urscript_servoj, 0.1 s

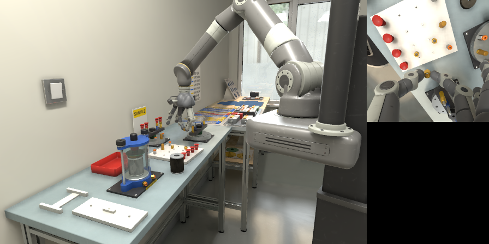R joints 29 38 29 102 -39 52 8, 616 -64 973, 3 0 -100, 99 -17 3, 11, tips 0 -20 176, 30 111 167, 0 15 178, -30 113 166. Torso joints 827. Base. Camera -173 772 1257, 67 -71 -22, -73 -69 -3
servoj([0.5009, 0.6653, 0.4993, 1.7778, -0.6722, 0.9088, 0.1427])
rq_move(236)
set_thumb([0.000, -0.020, 0.176])
set_index([0.030, 0.111, 0.167])
set_middle([0.000, 0.015, 0.178])
set_ring([-0.030, 0.113, 0.166])
set_torso([0.827])
set_base([0.000, 0.000, 0.0000])

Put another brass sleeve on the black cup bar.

servoj([0.5717, 0.6956, 0.4938, 1.6671, -0.6803, 1.0008, -0.0047])
rq_move(255)
set_thumb([0.000, -0.017, 0.175])
set_middle([0.000, 0.011, 0.176])
set_ring([-0.030, 0.110, 0.168])
